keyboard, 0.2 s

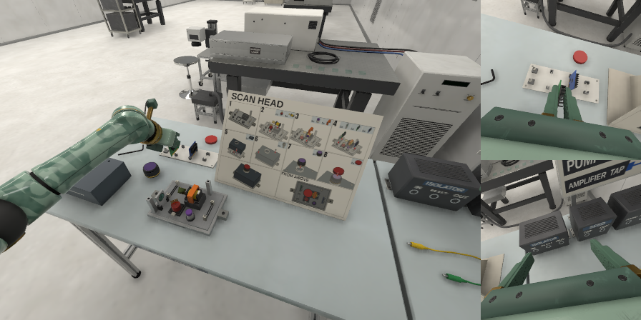R 590 344 248, 31 65 70, 92 0 -40, 110. L -226 431 537, 19 76 62, 95 1 -30, 11. Base. Camera 531, 0 69 72, 100 0 0

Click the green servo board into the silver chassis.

L> d6 r3 s46 x11
